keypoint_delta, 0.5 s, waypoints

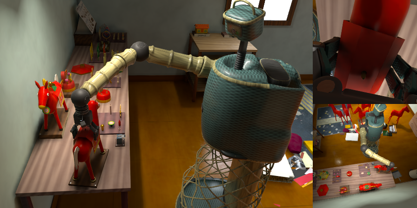R -326 934 1118, 2 100 -1, -100 2 8, 96. Base. Camera 1153, 2 54 84, 100 -4 0

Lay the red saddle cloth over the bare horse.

R500513500495501501504500501 B500500500
